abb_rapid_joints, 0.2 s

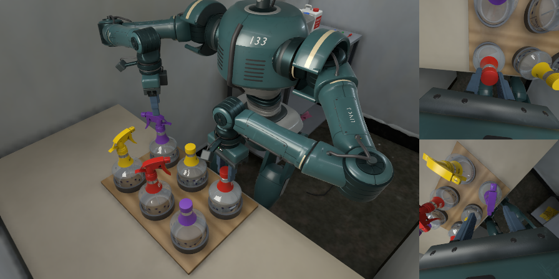R joints 85 48 -73 131 -84 102 121, 324 -160 252, 0 0 -100, -62 -79 0, 60. L joints 72 45 -81 131 -101 95 78, 319 137 160, -1 -1 -100, -12 -99 1, 32. Torso joints 436. Base. Camera 730 486 748, -53 -54 -65, -70 71 -1
T_ROB_R: MoveAbsJ [84.6,48.3,-73.4,131.5,-84.5,102.1,121.2], vmax, fine, tool0;
T_ROB_R: g_MoveTo 60.4;
T_ROB_L: MoveAbsJ [72.3,45.2,-80.9,131.1,-101.1,94.8,77.8], vmax, fine, tool0;
T_ROB_L: g_MoveTo 32.3;
Set_torso [436.1];
Set_base [0.0,0.0,0.0];

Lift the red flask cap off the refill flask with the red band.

T_ROB_R: MoveAbsJ [84.8,48.1,-73.3,131.2,-84.3,102.2,121.2], vmax, fine, tool0;
T_ROB_L: MoveAbsJ [70.2,44.9,-79.3,130.9,-102.5,96.3,106.3], vmax, fine, tool0;
T_ROB_L: g_MoveTo 0.0;
Set_torso [435.1];
Set_base [-0.1,0.1,0.0];
